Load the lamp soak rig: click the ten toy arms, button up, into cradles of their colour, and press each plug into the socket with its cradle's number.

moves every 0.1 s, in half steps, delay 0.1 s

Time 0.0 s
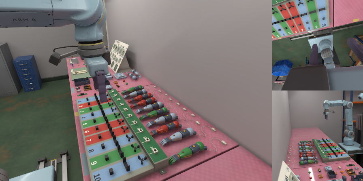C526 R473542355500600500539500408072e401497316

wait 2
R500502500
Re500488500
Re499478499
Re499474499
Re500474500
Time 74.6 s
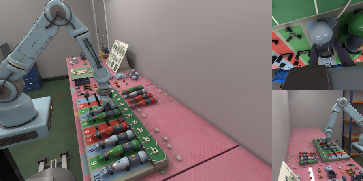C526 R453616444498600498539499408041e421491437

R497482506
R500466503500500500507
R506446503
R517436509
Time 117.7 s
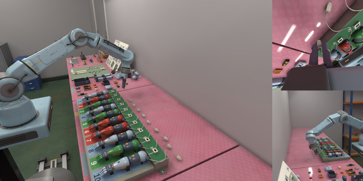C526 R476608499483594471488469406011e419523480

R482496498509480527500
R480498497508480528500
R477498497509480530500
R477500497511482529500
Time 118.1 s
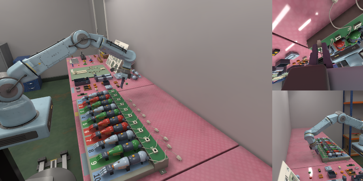C526 R472606499467591474508476403011e424524476

R479498495509482527500
R480498497508480528500
R479498498509480530500
R480500497509482527500
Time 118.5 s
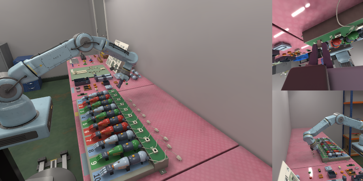C526 R467606498452584475526487404011e428528473

R483498497508484523500
R487498498507488519500
R492500497504492513500
R496500498501496507500
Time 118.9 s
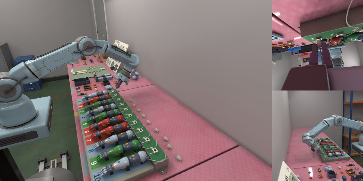C526 R463606498441576474539499408011e431532472

hold
hold
hold
R490502496
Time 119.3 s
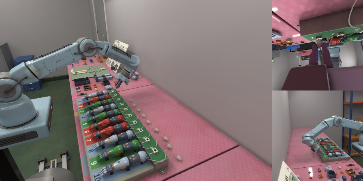C526 R463606498439575474541501409011e432533472

R483502491499498499500
R480500491
R480502491500498500500
R485504493500498500500
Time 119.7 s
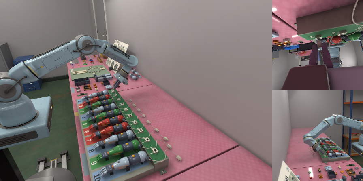C526 R459606496439575473541500409011e430529472

R489504494
R494506497
R500508500
R501510501
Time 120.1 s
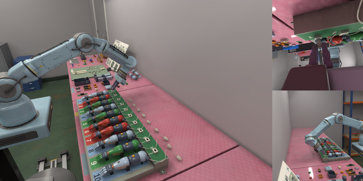C526 R457607495440575472542500409011e429527472

R500512500
R499514499
R496516498
R496520498
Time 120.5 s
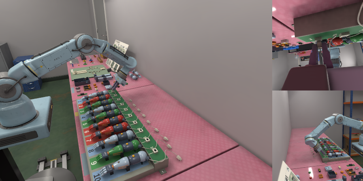C526 R457608495440575472542500409011e429528472

R494522497
hold
hold
hold
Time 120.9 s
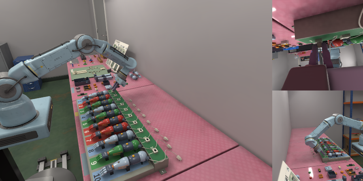C526 R457610495440575472542500409011e430528472

R497506497
R500498500500500500500
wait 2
R500498500500500500512
hold
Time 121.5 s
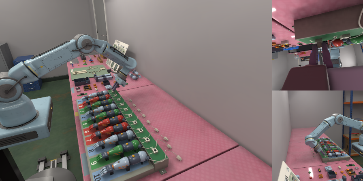C526 R457610495440575472542500409011e429528472

hold
hold
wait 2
R500498503
R500496506
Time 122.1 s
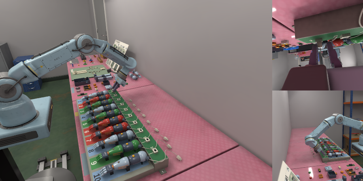C526 R457609495440575472542500409023e429528472

R504492507503500494500
R508488506505500487500
R515480507510500479500
R520474509512502472500
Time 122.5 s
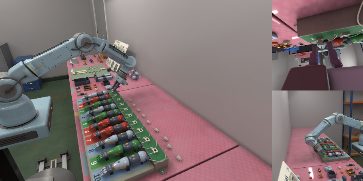C526 R458608496444578474542500409023e428526472

R525474503506508469500
R527476499499516470500
R527480494495520472500e473468506
R526482489492522474500
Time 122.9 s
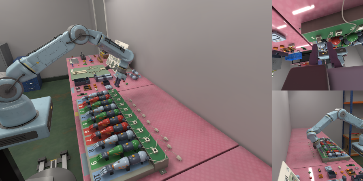C526 R464602497463591480534493406023e422514471

R527482488492524474500
R529484487491526473500
R526482489489526474500
R526480489489524474500
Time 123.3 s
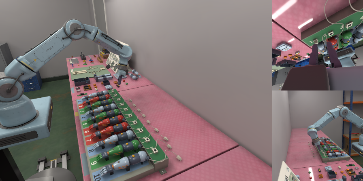C526 R469598494476595480516483403023e418510472

R526482487492524474500
R526482487492524474500
R527486488489524474500
R527494488489526474500
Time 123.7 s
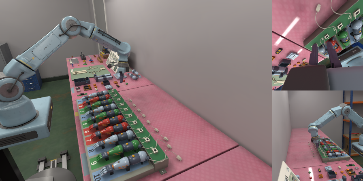C526 R475594492490597476494475403023e414508474

R524510488492524474500
R526524487492524474500
R526538487491524476500
R527550485489526474500
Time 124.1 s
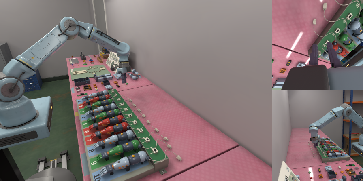C526 R481596489503595469470472409023e411510479

R526554487491524473500
R524554488491524473500
R524552488491524476500
R523548489492522477500
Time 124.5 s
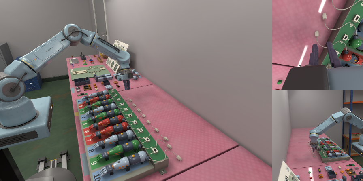C526 R486607485515590460448473419023e410520487

R516536491495516483500
R510522493496510490500
R506510497497504494500
hold
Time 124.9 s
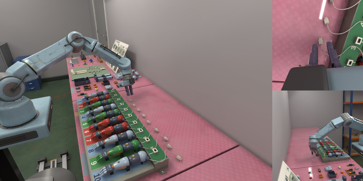C526 R490615483521586453435477428023e411530491

hold
R500500500
R499504499500500500497
R496518496499500501500
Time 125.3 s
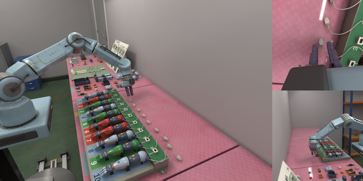C526 R490616483522586453435477428023e410530492

R496532493496500504500
R495536491
R493530493
R496516496
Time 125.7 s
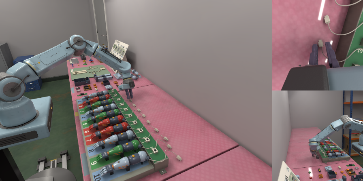C526 R490621482520585451435474429020e411534493

R499506499
hold
R500500500500500500480
hold
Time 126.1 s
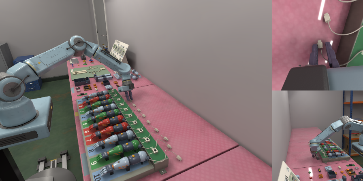C526 R489623481520585451435475428020e412535493

hold
hold
hold
hold
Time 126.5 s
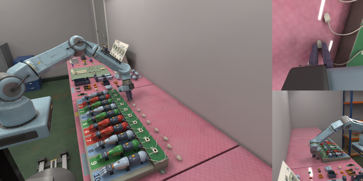C526 R489623481520585451435475428011e412535493

hold
hold
R503482503
R503466506500498503500
R498462507504490513500
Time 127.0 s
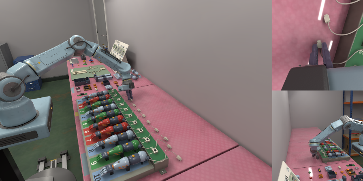C526 R489621482520585451435474428010e411534493

R496470507507484521500
R493476504509482527500
R490482504511482529500
R489484503511482529500
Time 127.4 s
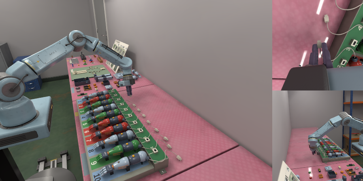C526 R488615483511590458449469420010e414527487

R486484502509480527500
R489482503509480527500
R489482503509480530500
R487484501509480530500
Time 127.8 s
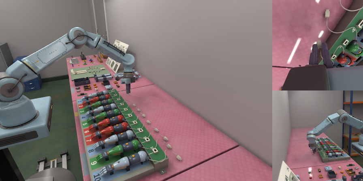C526 R485611484497594466468467411010e419522480

R487484501511480529500
R484486501511482529500
R484490501508482528500
R482494501508480528500
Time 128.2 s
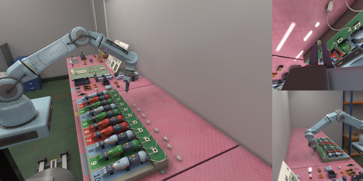C526 R482608484481594472489470405010e424520473

R480496499511480529500
R479498495511482529500
R479500495509480527500
R479500498509480527500
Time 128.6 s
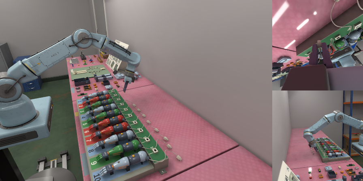C526 R478607484465590475510477403010e428522469

R479498498509482530500
R479498495509482530500
R479498495509480527500
R480496497508482526500
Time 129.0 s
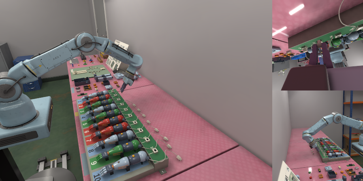C526 R472606483448582475530490405011e433527466

R482498498508484526500
R487500498507486519500
R492500497504492513500
R496500498501496507500
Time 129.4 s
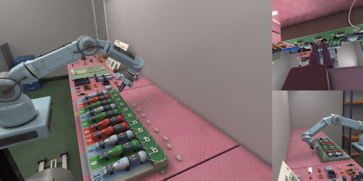C526 R469606483440575473540499408011e435529465

hold
hold
hold
R492500497501500499500
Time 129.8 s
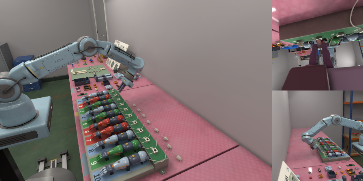C526 R469606483439574473541500409011e435531464

R483500494
R480500491
R480502491500500497500
R485502493
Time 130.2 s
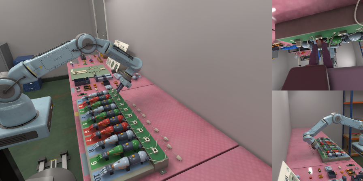C526 R466606481439575474541501409011e434527464

R490502496
R497508497
R500508500
R500510500
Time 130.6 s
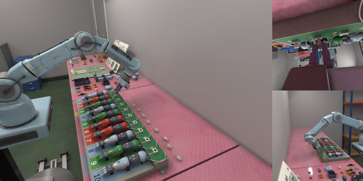C526 R464607481440576473541500409011e433524464

R500512500
R500512500
R499514499
R496518498
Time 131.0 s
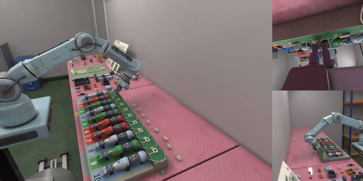C526 R464609481440575473541500409010e433525464

R496516498
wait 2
R499506499
R500498500
hold
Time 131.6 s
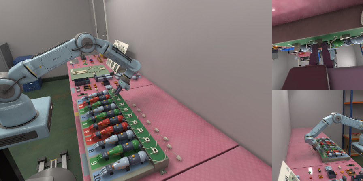C526 R464610481440575473541500409010e433526464

hold
R500498500501500499512
hold
R500498500
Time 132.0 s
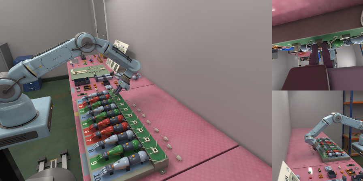C526 R464610481440576474541501409011e433525464

hold
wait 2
R500498503
R500496506
R504494507503500494500
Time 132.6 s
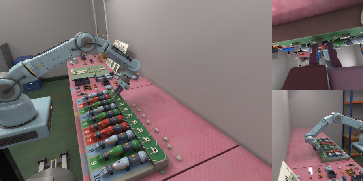C526 R464609481441576474541501409023e433525464

R510488507505500487500
R515478507508500479500
R520472509512502472500
R525472503508508470500
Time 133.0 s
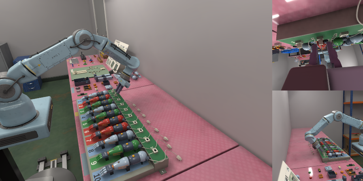C526 R466606482448582477541500409023e431520464

R530476497499516470500
R528480492492522472500
R527478488491524473500
R529480487489524474500
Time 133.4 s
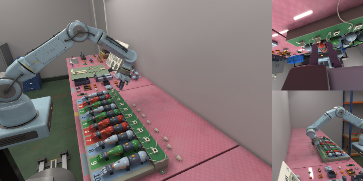C526 R472601482465592481530492405023e426511463

R530480485489524474500
R529482487489524474500
R529480487489524474500
R529482487489524474500
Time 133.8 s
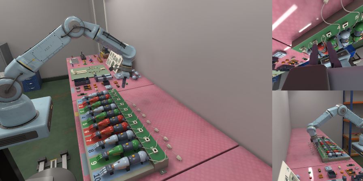C526 R478596479480596479509480402023e422507465

R530484485489526474500
R530496485489526474500
R529512487489524474500
R527532485489524474500
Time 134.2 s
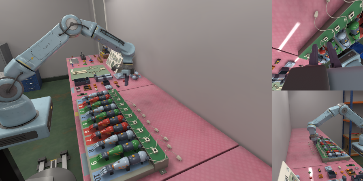C526 R485594475494596473486472405023e419506468

R527548485489524474500
R529556487489524474500e499548542
R529558487489524474500
R527558485489524474500
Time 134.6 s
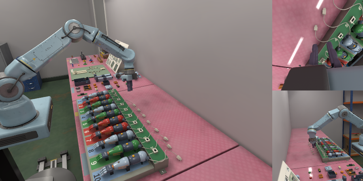C526 R491603472507593465463469412023e418514475

R524554485489522477500
R516540491492516483500
R511528495496510487500
R507512496
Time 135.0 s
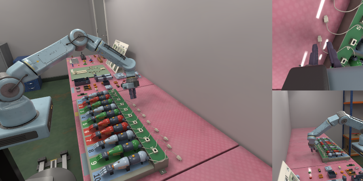C526 R496614469515588456445470422023e419526482

hold
hold
hold
R499508499499500496500
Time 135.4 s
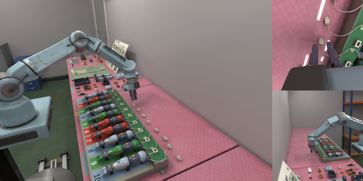C526 R497616469517588455443472423023e419527483

R496516496497502491500
R494524494496502490500
R495528491497500491500
R493526493497500494500
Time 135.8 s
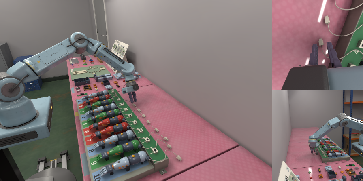C526 R496620468521586453440474424023e418529485

R493518493
R497510497
hold
hold
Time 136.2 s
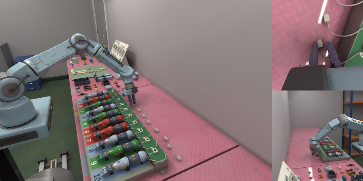C526 R495623467523585452440474424023e417531487

R499500499500500500477
hold
R500500500
hold
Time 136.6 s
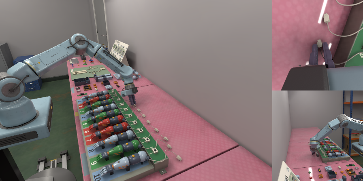C526 R495623466523585452440474424013e417531487

hold
hold
hold
hold
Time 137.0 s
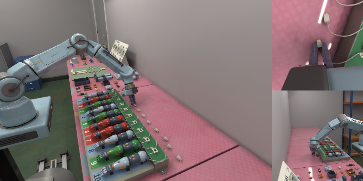C526 R495623466523585452440474425011e417531487

R503482503501498501500
R504464507501498504500
R500462508505492514500
R494470508506484524500
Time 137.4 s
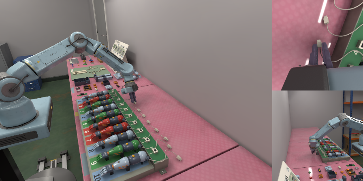C526 R495618468521586454442473423011e417529486

R490474504509480530500
R487480504511480531500
R487482504509480530500
R487482504509480530500
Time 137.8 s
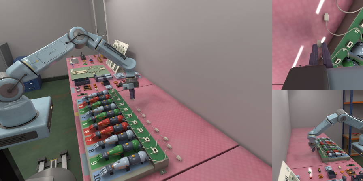C526 R493613469508592462460468414011e421521477

R486482502509480533500
R487482501509480533500
R486484502509480530500
R486484502509480530500
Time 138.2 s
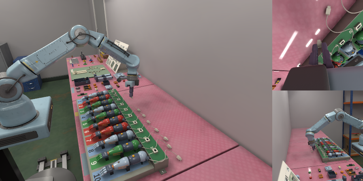C526 R490609469491595469482468407011e426518470

R483488500511480531500
R480494499509480533500
R479498498508480531500
R477498499509480530500
